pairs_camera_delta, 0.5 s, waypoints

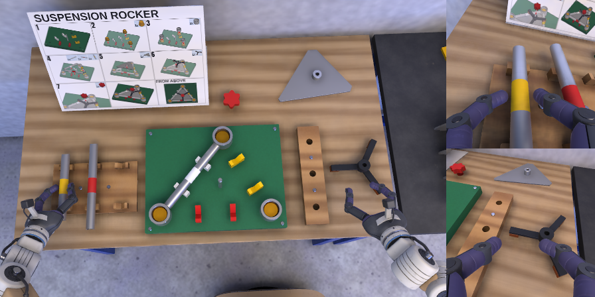R 338 101 1050, -19 -59 79, 97 -23 6, 45, tips 0 -31 146, 0 30 146. L -424 106 1137, 11 -64 76, 97 -11 -24, 30, tips 0 23 146, 0 -23 146. Base. Camera 1159, 0 -28 -96

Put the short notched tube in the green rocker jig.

R: position x=+0 y=+0 z=+0 grip=+1 thumb thumb_x=+0 thumb_y=+0 thumb_z=+0 index index_x=+0 index_y=+0 index_z=+0 | L: position x=+0 y=+0 z=+4 rotation rx=-0.1 ry=-0.1 rz=-0.1 grip=-9 thumb thumb_x=+0 thumb_y=-5 thumb_z=+0 index index_x=+0 index_y=+4 index_z=+0 | base forward=+0 left=+0 turn_left=+0.0
